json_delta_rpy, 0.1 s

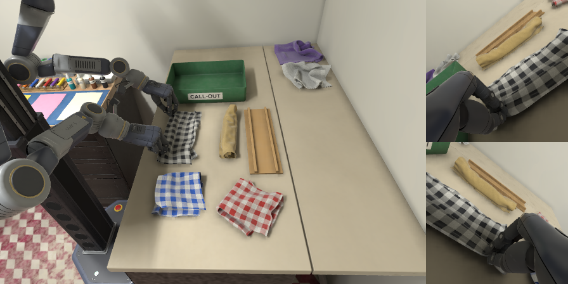R 365 -32 29, 24 9 -97, 97 6 24, 0, tips 15 40 126, 25 49 125, 5 50 126, -10 43 56, -22 42 51. L 366 166 29, 23 -8 -97, -97 8 -24, 0, tips 15 -40 125, 23 -46 124, 6 -52 125, -10 -43 56, -22 -42 51. Base. Camera 602 -631 641, -8 71 -70, 100 4 -7

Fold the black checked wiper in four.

{"right": {"position": {"x": -0.1, "y": 0.3, "z": -0.3}, "rotation": {"roll": -0.2, "pitch": 0.3, "yaw": 0.0}}, "left": {"position": {"x": -0.3, "y": 0.1, "z": -0.6}, "rotation": {"roll": 0.0, "pitch": 0.3, "yaw": 0.0}}}
